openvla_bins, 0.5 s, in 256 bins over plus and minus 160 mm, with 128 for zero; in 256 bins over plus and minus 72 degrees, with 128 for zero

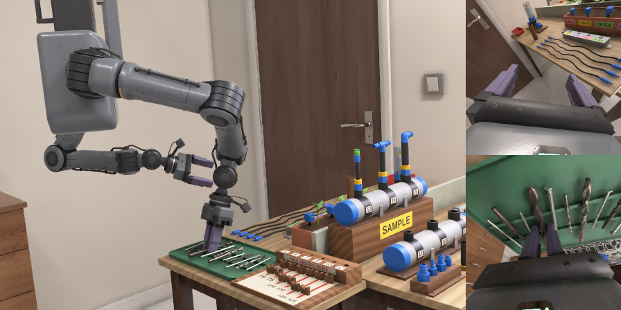R -65 267 1498, -21 98 -5, 57 8 -82, 17. L -81 65 1808, 95 25 21, 1 62 -78, 94. Base. Camera 1294, -7 -99 -15

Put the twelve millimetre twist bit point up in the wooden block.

128 119 126 128 128 128 0 128 128 128 128 128 128 255 128 128 128
